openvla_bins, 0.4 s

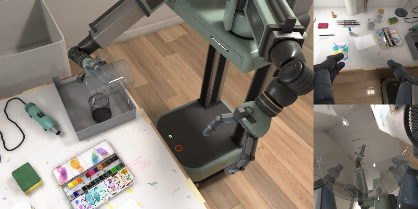R -185 -95 1029, 63 47 -62, 38 51 77, 113, tips 0 -64 147, 12 68 147, -12 64 147. L 159 112 698, -59 69 41, -38 -69 62, 101, tips 0 60 146, 12 -59 147, -12 -58 147. Camera 902, 0 -67 -74

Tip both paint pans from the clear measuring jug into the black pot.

121 127 126 129 143 114 198 128 128 128 128 128 128 128 128 128 128 128 128 128 128 128 206 128 128 128 128 128 128 128 128 128
